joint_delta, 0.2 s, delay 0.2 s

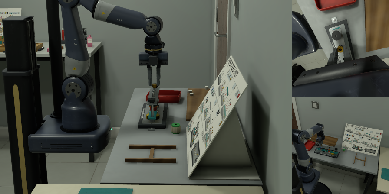R joints 7 4 101 0 74 83, 371 -37 120, 1 0 -100, 100 0 1, 20. Torso joints 340. Base. Camera 464 -1880 570, -7 96 -27, 100 6 -2

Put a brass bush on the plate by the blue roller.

R500502501499498500481 B500500500
